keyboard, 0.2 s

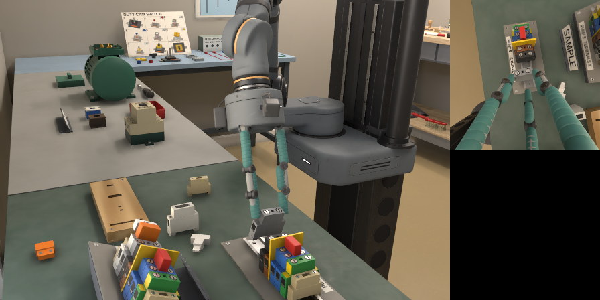R 71 359 691, 11 91 -41, -57 -28 -77, 47. Base. Camera 437, 0 35 94, 100 -1 0

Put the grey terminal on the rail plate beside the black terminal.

> a1 f3 s13 k6 e1 l6 x14
